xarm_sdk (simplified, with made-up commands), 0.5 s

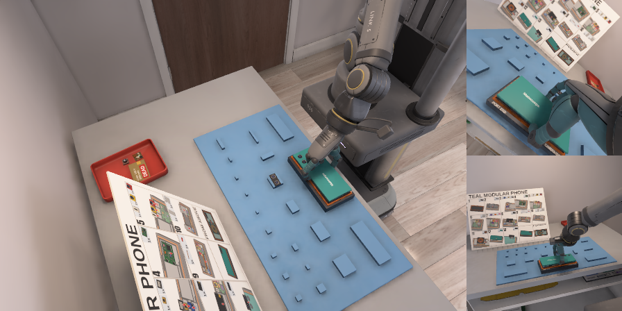R 350 222 855, -5 14 -99, 100 0 -6, 36, tips 13 6 97, 13 72 97, 5 37 53. Base. Camera 684 509 1490, -23 -54 -81, -89 45 -4
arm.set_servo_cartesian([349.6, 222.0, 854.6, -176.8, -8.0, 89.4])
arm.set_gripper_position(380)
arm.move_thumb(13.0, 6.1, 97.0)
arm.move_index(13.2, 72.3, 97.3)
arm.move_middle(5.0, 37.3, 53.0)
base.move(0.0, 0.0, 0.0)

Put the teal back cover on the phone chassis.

arm.set_servo_cartesian([350.2, 222.3, 854.1, -178.5, -8.5, 89.6])
arm.set_gripper_position(230)
arm.move_thumb(13.0, 9.1, 97.0)
arm.move_index(13.1, 69.2, 97.3)
arm.move_middle(5.0, 36.8, 53.6)
base.move(0.1, -0.1, 0.0)
